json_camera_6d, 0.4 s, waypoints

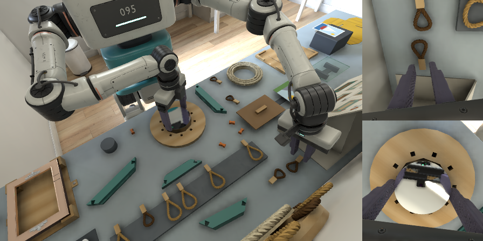R -19 -17 735, 11 60 79, 47 -74 49, 108. L 373 105 591, 36 57 74, -60 -47 65, 27. Base. Camera 1420, -11 -60 -79
{"right": {"position": [-0.019, -0.017, 0.735], "rotation": [-0.879, -0.317, 0.357, 0.465, -0.736, 0.492], "gripper": 0.108}, "left": {"position": [0.373, 0.105, 0.591], "rotation": [-0.714, 0.678, -0.174, -0.600, -0.465, 0.651], "gripper": 0.027}, "base": [0.000, 0.000, 0.000]}

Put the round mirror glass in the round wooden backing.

{"right": {"position": [-0.017, -0.010, 0.743], "rotation": [-0.878, -0.314, 0.361, 0.465, -0.738, 0.490], "gripper": 0.105}, "left": {"position": [0.372, 0.105, 0.591], "rotation": [-0.717, 0.676, -0.171, -0.595, -0.465, 0.655], "gripper": 0.027}, "base": [0.000, 0.000, 0.000]}
